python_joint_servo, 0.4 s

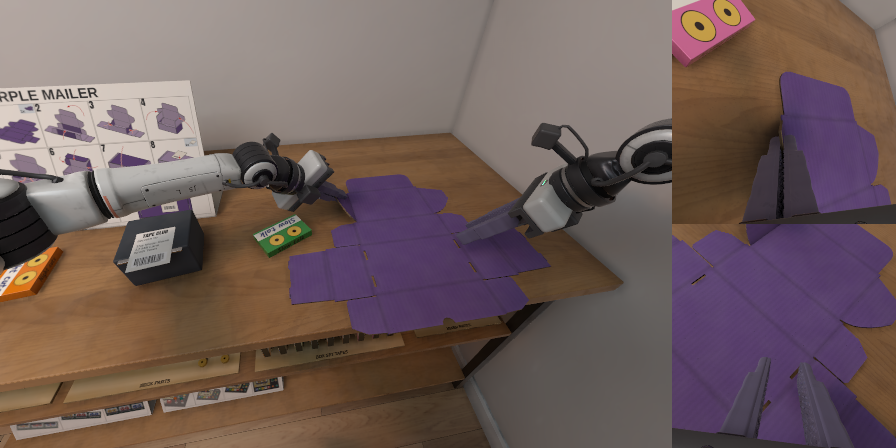R joints 84 62 -80 104 -86 64 -10, 535 -215 66, 34 41 -85, 78 -63 0, 30. L joints 82 34 -91 84 -109 34 -97, 671 51 31, 58 -51 -64, 19 -68 71, 2. Torso joints 285. Base. Head 6 43. Camera 152 8 419, 73 7 -68, 10 -99 0
right.servo_j([1.474, 1.079, -1.397, 1.818, -1.508, 1.119, -0.170])
right.gripper.move(0.030)
left.servo_j([1.431, 0.594, -1.594, 1.462, -1.895, 0.595, -1.684])
left.gripper.move(0.002)
torso.move(0.285)
base.move(0.000, 0.000, 0.000)
head.move(0.101, 0.749)

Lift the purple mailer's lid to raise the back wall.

right.servo_j([1.474, 1.056, -1.397, 1.802, -1.505, 1.121, -0.179])
left.servo_j([1.425, 0.440, -1.571, 1.253, -1.741, 0.596, -1.892])
left.gripper.move(0.000)
base.move(-0.021, -0.001, 0.066)
